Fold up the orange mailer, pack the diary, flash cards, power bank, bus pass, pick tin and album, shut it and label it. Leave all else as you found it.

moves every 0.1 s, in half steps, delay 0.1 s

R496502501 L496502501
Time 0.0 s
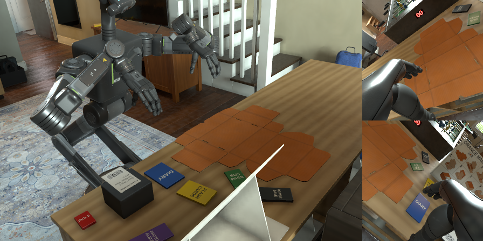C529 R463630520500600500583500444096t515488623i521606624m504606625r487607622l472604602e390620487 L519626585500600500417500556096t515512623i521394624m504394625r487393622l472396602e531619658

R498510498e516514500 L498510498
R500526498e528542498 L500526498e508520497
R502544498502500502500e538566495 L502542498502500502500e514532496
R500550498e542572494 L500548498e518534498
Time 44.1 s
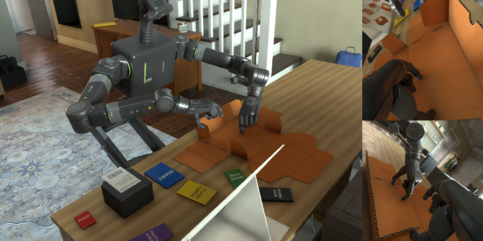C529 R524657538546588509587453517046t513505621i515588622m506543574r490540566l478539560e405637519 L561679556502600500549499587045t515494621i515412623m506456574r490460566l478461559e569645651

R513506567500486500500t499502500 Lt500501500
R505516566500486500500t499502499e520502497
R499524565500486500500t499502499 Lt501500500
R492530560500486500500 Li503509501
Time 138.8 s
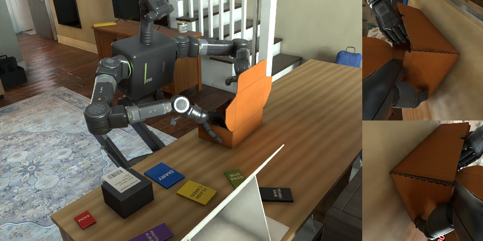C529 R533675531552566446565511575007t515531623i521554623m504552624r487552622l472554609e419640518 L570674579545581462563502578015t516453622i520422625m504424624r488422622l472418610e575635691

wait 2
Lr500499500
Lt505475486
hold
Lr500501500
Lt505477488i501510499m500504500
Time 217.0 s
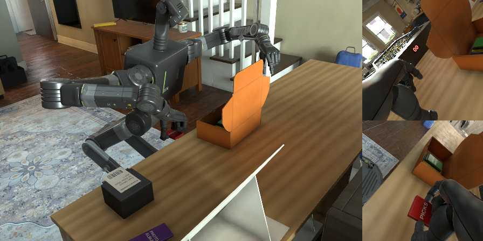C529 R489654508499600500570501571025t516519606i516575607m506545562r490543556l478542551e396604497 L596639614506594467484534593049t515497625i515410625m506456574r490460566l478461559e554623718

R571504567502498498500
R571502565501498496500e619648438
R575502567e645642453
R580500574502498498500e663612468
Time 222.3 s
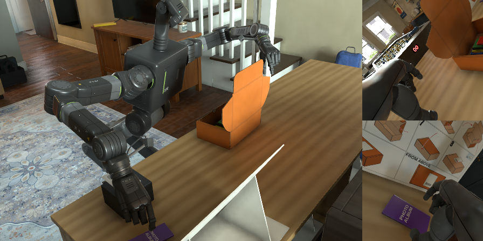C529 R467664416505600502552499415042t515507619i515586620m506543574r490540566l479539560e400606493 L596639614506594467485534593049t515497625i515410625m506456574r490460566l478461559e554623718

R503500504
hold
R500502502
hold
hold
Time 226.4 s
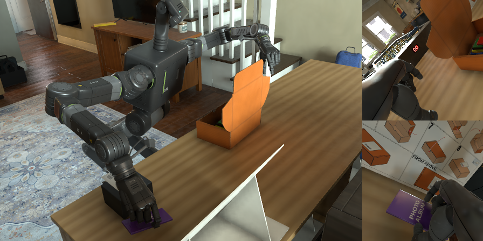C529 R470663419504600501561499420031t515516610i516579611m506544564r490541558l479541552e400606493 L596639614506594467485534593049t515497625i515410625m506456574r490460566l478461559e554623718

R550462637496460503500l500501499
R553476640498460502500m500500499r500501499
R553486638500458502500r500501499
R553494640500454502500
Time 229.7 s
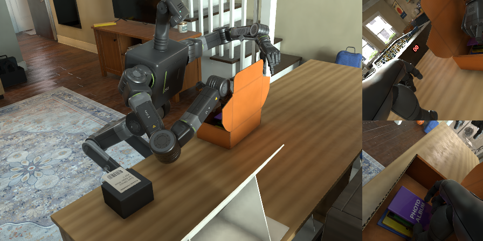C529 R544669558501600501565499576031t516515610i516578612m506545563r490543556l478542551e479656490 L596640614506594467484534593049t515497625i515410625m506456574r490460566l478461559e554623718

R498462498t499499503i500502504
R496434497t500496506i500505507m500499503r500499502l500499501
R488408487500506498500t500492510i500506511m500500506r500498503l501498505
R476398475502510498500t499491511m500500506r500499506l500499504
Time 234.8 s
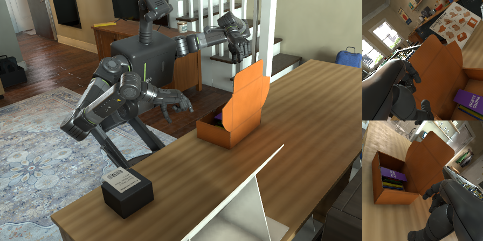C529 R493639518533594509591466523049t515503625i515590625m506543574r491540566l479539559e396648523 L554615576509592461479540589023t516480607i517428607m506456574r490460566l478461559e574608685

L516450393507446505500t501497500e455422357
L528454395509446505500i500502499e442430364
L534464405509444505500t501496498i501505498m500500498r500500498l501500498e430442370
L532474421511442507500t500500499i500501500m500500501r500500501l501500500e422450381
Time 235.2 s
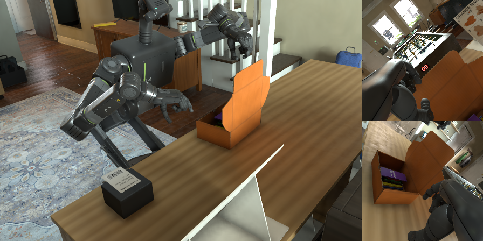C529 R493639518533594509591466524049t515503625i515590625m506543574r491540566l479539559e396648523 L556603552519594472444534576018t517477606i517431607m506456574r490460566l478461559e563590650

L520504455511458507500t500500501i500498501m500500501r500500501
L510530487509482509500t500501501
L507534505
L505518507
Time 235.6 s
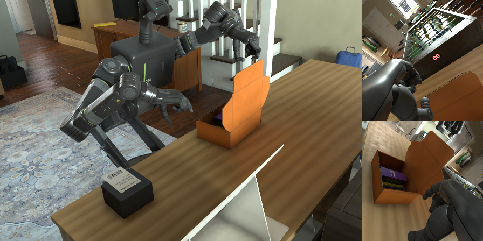C529 R493639518533594509591466524049t515503625i515590625m506543574r491540566l479539559e396648523 L559603543520597483427526563017t517476607i517431608m506456574r490460566l479461559e556588640

L501504504500500500500
L498502502
hold
hold
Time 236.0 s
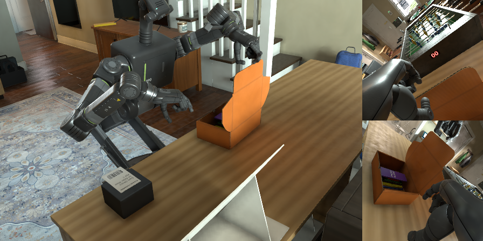C529 R493639518533594509591466524049t515503625i515590625m506543574r491540566l479539559e396648523 L560605544519597484426525563017t517476606i517430608m506456574r490460566l479461559e557589640

hold
R503500506 L503502506
hold
R503500504
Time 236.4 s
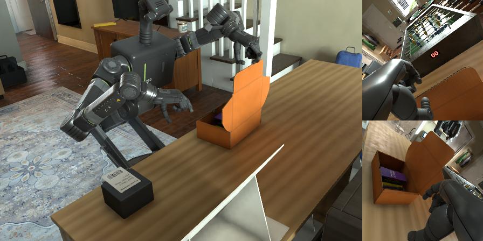C529 R493639518533594509591466524049t515503625i515590625m506543574r491540566l479539559e396648523 L560605544519597484426525563017t517476606i517430608m506456574r490460566l479461559e557589640

hold
hold
hold
L501512504t500495500i500505500
L499524504
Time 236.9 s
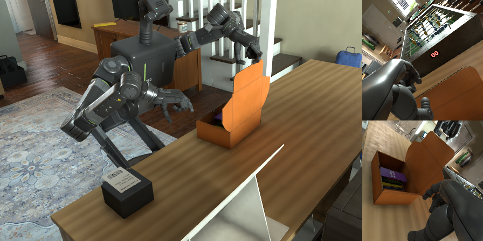C529 R493639518533594509591466524049t515503625i515590625m506543574r491540566l479539559e396648523 L560605544519597484426525563017t517476606i517430608m506456574r490460566l479461559e557589640

L501532504498500498500i500505500
L501530504i500505500
L501518504t500499500i500505500
L499508504t500498500i500505500
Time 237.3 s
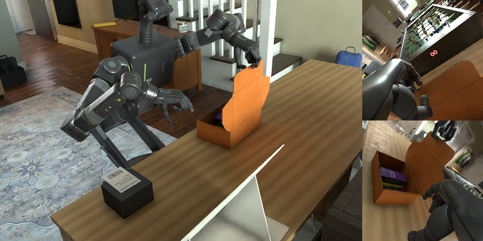C529 R494639518533594509591466524049t515503625i515590625m506543574r491540566l479539559e396648523 L560610544520597483427526563010t517471606i518436608m506456574r490460566l479461559e559592641

Lt500497500i500505500
Lt500496500i500505500
Li501505500
L500502502498500498500t500497500
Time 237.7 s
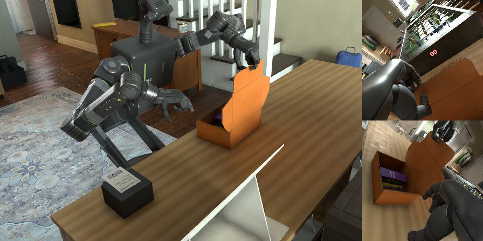C529 R493639518533594509591466524049t515503625i515590625m506543574r491540566l479539559e396648523 L560611544520597483427526563004t517468607i518442608m506456574r490460566l479461559e559592641

L499504504486500484500t500497500i500500499
L497506506473500467500t500497500e513502520
L493510511464500456500t500497500
L490514513459500453500t500496500
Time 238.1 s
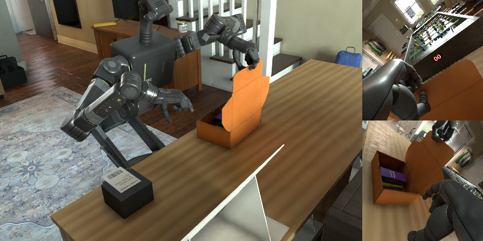C529 R493639518533594509591466524049t515503625i515590625m506543574r491540566l479539559e396648523 L560611544530592475430539560000t517464607i519444608m506456573r490460566l479461559e560593643

L486518516457500451500e513516510
Re500496498 L480522519459500453500t500500499e508518501
L475528524464500460500t501495496i502509495m500500499r500500498l500500499e505522493
L467536529471502467500t502490493i503516490m500500497r500500497l500500497e503520490
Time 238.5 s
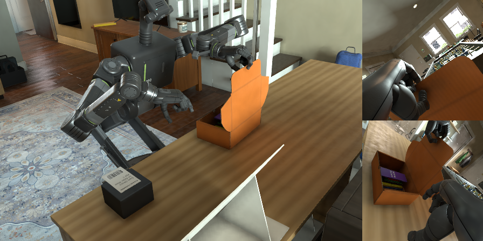C529 R493639518533594509591466524049t515503625i515590625m506543574r491540566l479539559e396648523 L558612546557567453449574544000t517461606i518440609m506456574r490460566l479461559e563596646

L467546529479502477500t502485491i504520487
L471558526488500483500i503519488m500500497r500500497l501500497
L478570519493500491500t502489494m500500497r500500497
L487578512497500494500t502492496m500500498l501499498
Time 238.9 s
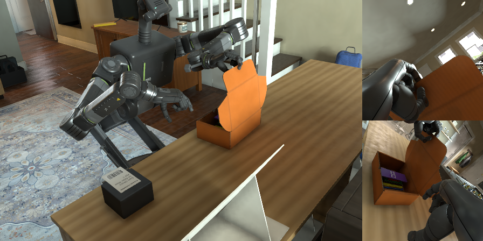C529 R493639519533594509591466524049t515503625i515590625m506543574r491540566l479539559e396647523 L552615551567546442464589529000t518455602i519441609m506454569r490460563l479461556e563599643

L499570504490500489500m500500497r500500497l500500498e497534476
L504564499485500482500t503489493i504518489m500500497l500500498e495532474
L509564495483500478500t502487491r500499497l500500498
L513556490483500480500t502485489i503517490m500500498l500499498
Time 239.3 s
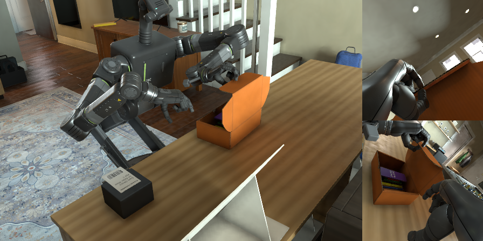C529 R494639518533594509591466524049t515503625i515590625m506543574r491540566l479539559e396648523 L550627552571536439472593523000t518459605i518441608m506454565r491460560l479460554e563606639

L511542492490500487500e498538486
Lt502483487r499499498l500499499
hold
hold
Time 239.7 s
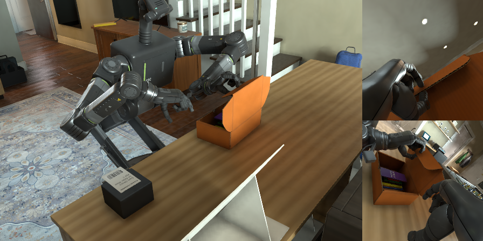C529 R494639519533594509591466524049t515503625i515590625m506543574r491540566l479539559e396647523 L552632551574523437482597515000t518461607i520440607m506454563r490459557l479459552e562613636

L493486507511500511500t501490494i501510497
L485460512521500521500t500501500i500501500r501500501
L487434512531500534500i500499500e509440537
L491422507536500540500t500503500i500498499e505432540
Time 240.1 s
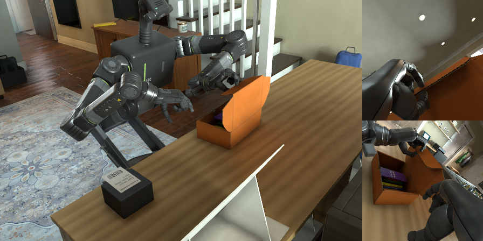C529 R494639518533594509591466524049t515503625i515590625m506543574r491540566l479539559e396647523 L551629552572531438476595520000t519461607i520440608m506454563r490459557l478459551e563611638

L482424517533500538500t500503500i500497500e499432534
L472436530531504532500t500504500i500497500
L476452544530520528500t499510501i498492501m500501505r499500503l500501504
R501502504 L491462554531536524500t498515500i497487500m500502507r499501504l500501503
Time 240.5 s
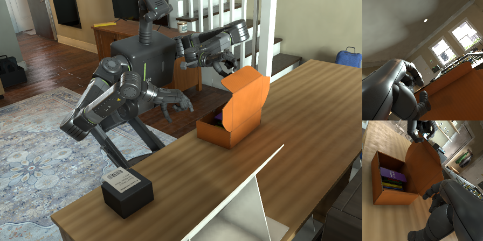C529 R493639518533594509591466524049t515503625i515590625m506543574r491540566l479539559e396647523 L547616555560561449454579540003t518464607i520437607m506454563r491459557l479459551e564598645

L516468573533550522500t497517501i496484505m500502508l500501506
R506502501498502498500 L536472586533560522500t497515507i497483513m500500505r500500502
R524508487489512489500 L549480592531562522500t498515513i499486516m500500504r500500502l501501504
R549516471477526479500 L554486590526558517500t501514515i500492511r500500502l500500502
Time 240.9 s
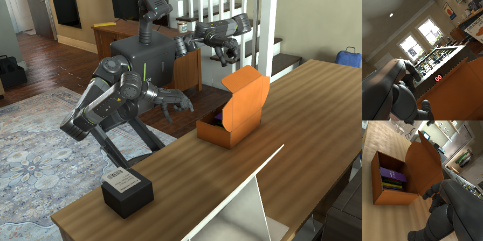C529 R494639518533594508591466523049t515503625i515590625m506543574r491540566l479539559e396647523 L548610568534580451460559570029t516482609i516419614m506457572r490460561l478460557e571598671

R563522459470534472500 L564502584514538502500t503510510i500497505r500500502e495536632
R571524456468536470500 L578522583504518487500t501503504r500500502l500500501e487538619
R570520463470532472500 L589546575499504480500t499499501r500500502
R565516469475526477500 L592558567499500478500t500501500r500500502
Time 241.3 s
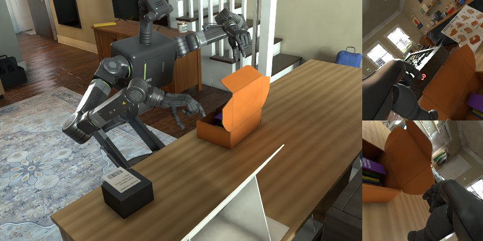C529 R508643509549585481587453511049t515503625i515590625m506543574r491540566l479539559e398654525 L562611587520586454482550585047t517496624i515410626m506457574r490460564l478461559e570608704

R558514482484516486500 L592572554499500480500t499502500
R554514493 L590578542499500480500
R532506500 L584586521499500478500t499500500
R512504500500500500500 L571590505499500478500
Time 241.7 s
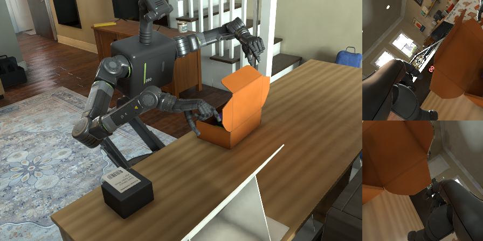C529 R518644505553579469584446507049t515503625i515590625m506543574r491540566l479539559e405658525 L579622596531583453488552584048t516497624i515410626m506457574r490460566l478461560e567616715

L551580487500502484500
L533566477
L520558469500500498500
L514554468
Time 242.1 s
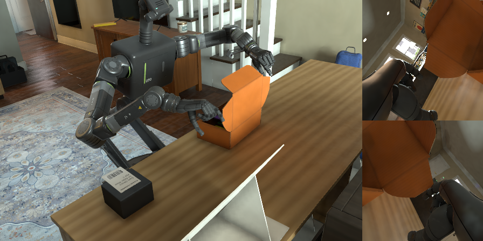C529 R520645505553579469584446507049t515503625i515590625m506543574r491540566l479539559e407659525 L591638595539579452495553584048t515497624i515410626m506457574r490460566l478461560e567621716

L507534479
hold
hold
hold
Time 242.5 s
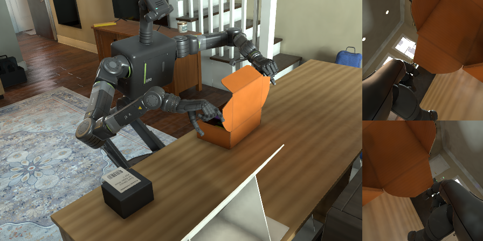C529 R520645505553579469584446507049t515503625i515590625m506543574r491540566l479539559e407659525 L593645590539579453494553584048t515497624i515410626m506457574r490460566l478461560e569624712

hold
L498502500
R498502500
R496502499 L496502499
L496502497
R496502499
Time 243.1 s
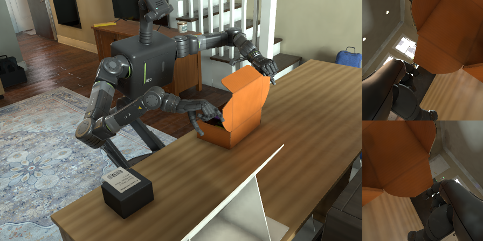C529 R520645505553579469584446507049t515503625i515590625m506543574r491540566l479539559e407659525 L593645590539579453494554584048t515497624i515410626m506457574r490460566l478461560e569624712

hold
R498502500
hold
R501502504 L494500499e501490496
R508500513 L489500489
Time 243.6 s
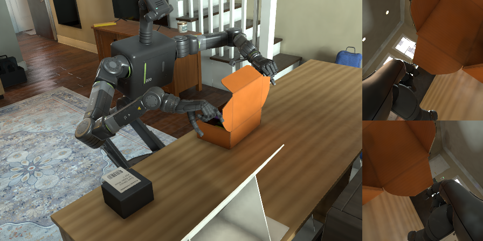C529 R520645505553579469584446507049t515503625i515590625m506543574r491540566l479539559e407659525 L592645590539579453494554584048t515497624i515410626m506457574r490460566l478461560e569624711

R509500519 L482500486
R499500522 L477502495
R489502524 L474502505
R484504528502498500500 L469502510500502500500i502497499
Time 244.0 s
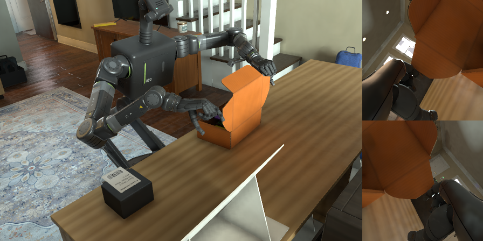C529 R520645507553579468584446507047t515503625i513587625m506543574r491540566l479539559e407659526 L590645588539579453494554584047t515497624i513412626m506457574r490460566l478461560e569623711

R484504530502496500500i502505500 L465502509500504502500
R485502538i503506500 L459504508i503494499
R488502544500494500500 L452502506498506500500
R490504550502494500500i504507500 L446504501498506500500i504492500
